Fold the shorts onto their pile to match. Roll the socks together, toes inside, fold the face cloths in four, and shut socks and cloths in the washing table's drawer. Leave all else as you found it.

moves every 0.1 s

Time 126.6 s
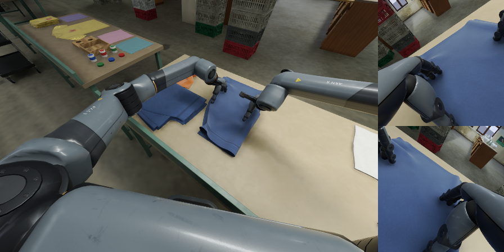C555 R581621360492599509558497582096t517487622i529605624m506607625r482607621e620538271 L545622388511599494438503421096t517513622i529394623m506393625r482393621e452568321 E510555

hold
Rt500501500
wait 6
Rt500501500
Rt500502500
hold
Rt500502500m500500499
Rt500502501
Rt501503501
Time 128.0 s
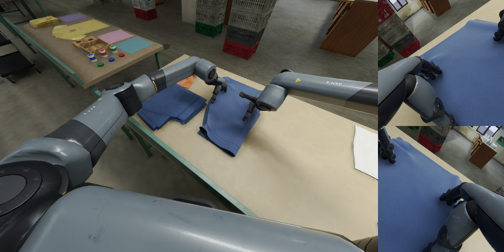C555 R581621360492599509558497582096t517489622i529605624m506607624r482607621e620538271 L545622388511599494438503421096t517513622i529394623m506393625r482393621e452568321 E510555

Rt501504501
Rt500503500m500499501
Rt500502500m500499501
Lm500499500
Rm500499501
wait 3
Rm500499501
L500501500
L500503500
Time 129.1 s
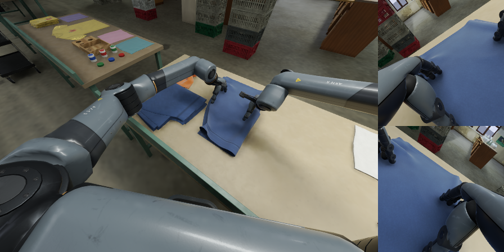C555 R581621360492599509558497582096t518491622i529605624m506607625r482607621e620538271 L545622388511599494438503421096t517513622i529394623m506392625r482393621e452568321 E510555

L500505501m500501500
hold
L500503500
R501503500m500499500
hold
Rt499510504i500497501m500497500r500496500 Lt500497501i499508502m500503500r500503500
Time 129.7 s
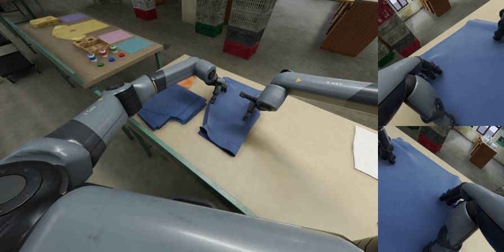C555 R581621360492599510558497582096t518491622i529605624m506607625r482607621e620538271 L545622388511599495438503421096t517513622i529394623m506393624r482393621e452568321 E510555

Rt499513502i499495501m500495500r501494500 Lt500495501i499510501m500505500r501505500
Rt499509501r501494500 Lm500506500r500505500
Rt500501499i500497499m500495500r501494500 Lt500494501i500505500m500506500r500505500
Rt500498499i500500499m500494500r501494500 Lt500490501i499506500m500506500r501506500
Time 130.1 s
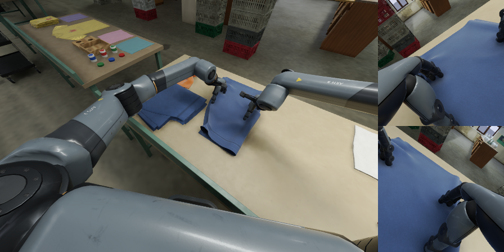C555 R581621360491599509558498582087t517497624i528597626m506603624r483599621e620538271 L545622388511599495438503421091t517509622i528405624m506397624r483399621e453568321 E510555

Rt500501499r501494500 Li499506500m500507500
R500503500t500505500i500498499m500494500r501494500 Lt500491501i499506500m500507501r501506500
Rt500506500i500497499m500494500r501494500 Lt500492501i499506500m500507501r501506500
Rt500506500i500496500m500493501r501494500 Lt500492501i499506501m500506501r501506500
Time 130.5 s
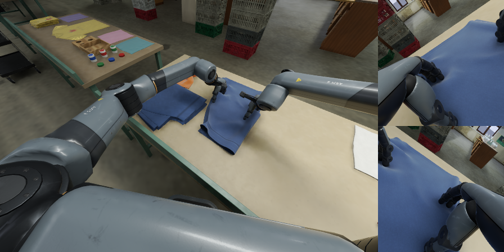C555 R581621360492599509558497582081t517499623i528594624m506599624r483591620e620538271 L545622388511599495438503421076t517501623i527413625m506403624r483406621e453568321 E510555

Rt500507500i499494500m500493501r501494500 Li499506500m500506500r501506500
Rt500507500i499494500r501494501 Lt500494500i500505500m500505500r501506500
Rt500507500m500494500r501494501 Li500504500m500505500r501506500
Rt500507500i499495500r500495500 Lt500495500i500505500m500505500r500505500
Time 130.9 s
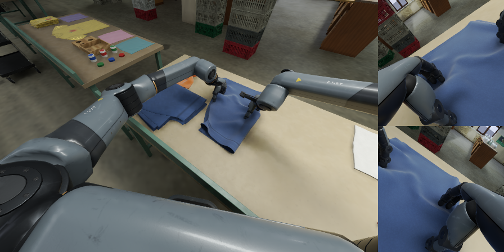C555 R581621360492599509558497582071t517504623i527588624m506594624r484585621e620538271 L545622388511599495438503421067t517497623i527419625m506408624r484413621e453568321 E510555

Rt500507500i499494500m500495500r500495500 Lt500494500i500505500m500505500r500505500
Rt500507500i499494500m500494500r500495500 Lt500494500i500505500m500505500r500505500
Rt500507500i499495500r500495500 Lt500494500i500505500m500505500r500505500
Ri499495500m500494500r500495500 Lt500494500i500505500m500505500r500505500
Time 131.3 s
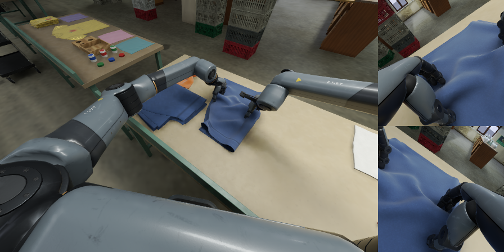C555 R581621360492599509558497582060t517509623i527581625m506590624r485580621e620538271 L545622388511599495438503421058t517493623i526425625m506413624r484419621e453568321 E510555

Rt500506500i500495500r500495500 Lt500494501i500505500m500505501r500505500
Rt500506501i500495500m500495501r500495500 Lt500494501i499505500m500505501r500505500
Ri500495500m500495501r500495500 Lt500494500i499505500m500505500r500505500
Rt500505500i500495500m500495500r500495500 Li499506500m500505500r500505500
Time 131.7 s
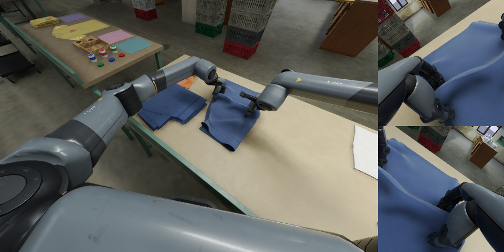C555 R581621360491599509558497582051t517513624i526575625m506585624r485574621e620538271 L545622388511599495438503421047t517489624i526430625m506418625r485425621e453568321 E510555

Ri500495500m500495500r500495500 Li499506500m500505500r500505500
Rt500505500i500495500m500495500r500495500 Lt499495500i499506500m500505500r500505500
Ri500495500m500495500r500494500 Lt499495500i499506500m500505500r500505500
Rt499505500i500495500m500495500r501494500 Lt500494500i499506500m500505500r500505500
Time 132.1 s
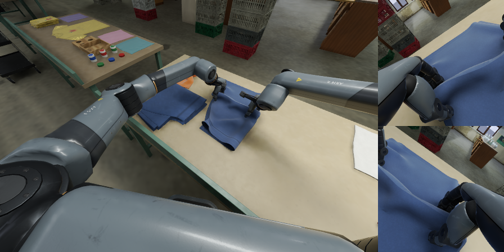C555 R581621360491599509558497582043t517516624i526569625m506580624r486568621e620538271 L545622388511599495438503421038t517485624i525437625m506423624r485431621e453568321 E510555

Rt499505500i500495500m500495500r501494500 Lt500494500i499507499m500505500r500505500
Rt500505500i500495500m500496501r501494500 Lt500494500i499507499m500505500r500505500
Rt500505500i500495500m500496501r501494500 Lt500494500i499506499m500505500r500505500
Rt500506500i500495500m500495500r501494499 Lt500494500i500505500m500505500r500505500
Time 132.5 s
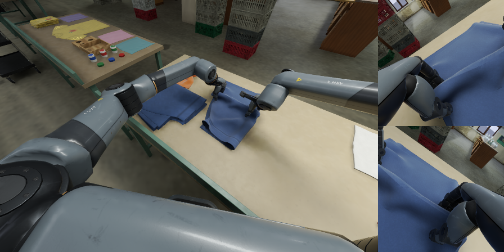C555 R581621360491599509558498582035t517519624i525564625m506576625r486562622e620538271 L545622388511599495438503421028t517481624i524444625m506428624r486436621e453568321 E510555

Rt500506500i500495500m500495500r501494499 Lt500494500i500505500m500504500r500505500
Rt500507500i500495500m500495500r501494500 Lt500494500i500505500m500504500r500505500
Rt500507499i500495500m500495500r500495500 Lt500493499i499506499m500504500r500505500
Rt500508499i499494500m500495500r500495500 Lt500493500m500504500r500505500
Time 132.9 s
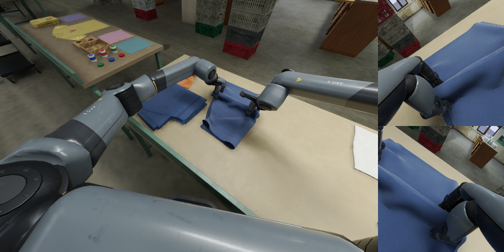C555 R581621360491599509558498582025t517523624i525558625m506571625r487556621e620538271 L545622388511599495438503421017t517475624i524449625m506433624r486442621e453568321 E510555

Rt500508500i499494500m500495500r501494499 Lt500493500m500504500r500505500
Rt500507500i499493500m500495500r501494499 Lt500496500i500503499m500504500r500505500
Rt500502500i499492499m500495500r501494500 Lt500498499m500505500r500505500
Rt500501499i499492498m500495500 Lm500505500r500505500
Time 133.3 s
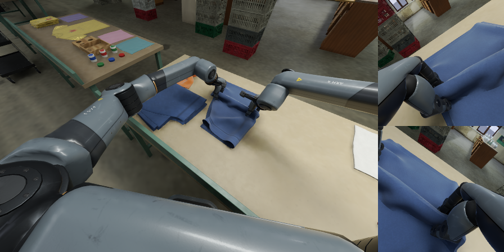C555 R581621360491599509558497582018t517525625i524553626m506566625r487550622e620538271 L545622388511599495438503421014t517475624i524450625m506437625r487448621e453568321 E510555

Rm500495500 Lm500505500r500505500
Rm500494500r500498499 Lm500505500
Rm500494500 Li500500501m500505500
Rm500494500 Lm500506500
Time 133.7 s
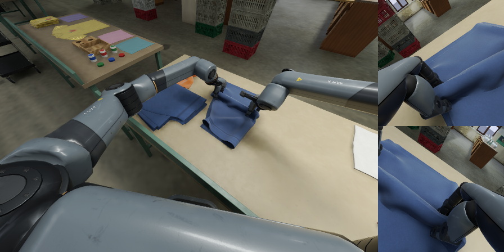C555 R581621360491599509558497582017t517523624i524550625m506562625r487548621e620538271 L545622388511599495438503421013t517475624i524450625m506441625r487452621e453568321 E510555

Rt501511498i500496498m500497498r500502500 Lt500495500i500501500m500501500
Rt502525494i499488495m500494497 Lt501482496i499509497m500505498
Rt504537487i498481491m500491495r500501500 Lt503468490i499516493m500509496
Rt505539484i498478489m500490496 Lt504461483i498521489m500512494
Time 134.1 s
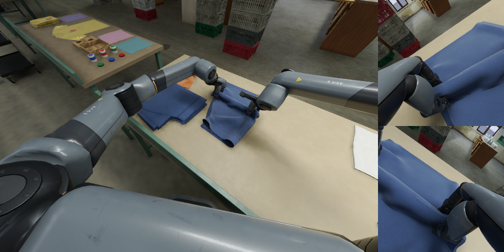C555 R581621360491599509558498582006t516531623i524550625m506557623r487550621e620538271 L545622388511599495438503421005t517470623i524451625m506446623r487452621e453568321 E510555

Rr500499500 Lt504463484i498522489
Rt505535484i498476488m500493497r500498500 Lm500508497
Rt505535484m500494498 Li498523488
Rm500493498 Lt505463483m500508496
Rt505536484i498477488 Lm500509496
hold
Rm500493497
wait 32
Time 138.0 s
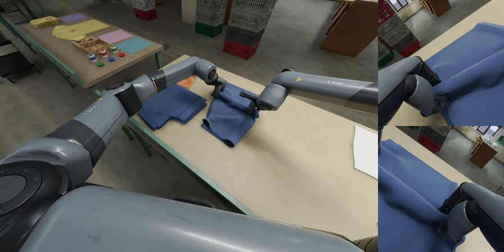C555 R581621360491599509558498582004t516532623i524551625m506554623r487549622e620538271 L545622388511599495438503421003t517469623i524450625m506448624r487451622e453568322 E510555

R501498500 L499499501
R501491500 L499492500
R500485500500499500500 L499485500
R500481499 L498480499499499500500
